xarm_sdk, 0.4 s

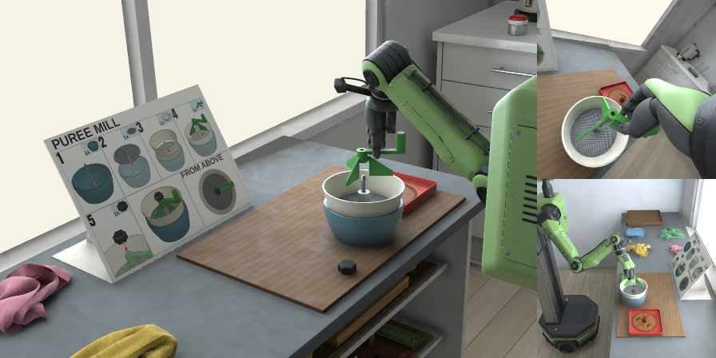R 562 -426 200, 0 1 -100, 52 -85 0, 10, tips 14 32 125, 23 56 126, 5 57 125, -10 43 55. Base. Camera -189 808 764, 59 -70 -40, -78 -62 -5
arm.set_servo_cartesian([561.6, -425.6, 199.6, -179.8, -0.4, 31.5])
arm.set_gripper_position(89)
arm.move_thumb(14.2, 31.7, 124.6)
arm.move_index(22.9, 56.5, 125.7)
arm.move_middle(4.6, 57.0, 125.0)
arm.move_ring(-9.9, 42.9, 55.5)
base.move(0.0, 0.0, 0.0)

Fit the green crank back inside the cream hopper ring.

arm.set_servo_cartesian([559.2, -430.4, 178.9, -180.1, 0.1, 30.7])
arm.set_gripper_position(0)
arm.move_thumb(18.8, 61.5, 112.2)
arm.move_index(20.2, 40.0, 118.6)
arm.move_middle(5.3, 45.0, 118.4)
arm.move_ring(-9.9, 42.6, 55.8)
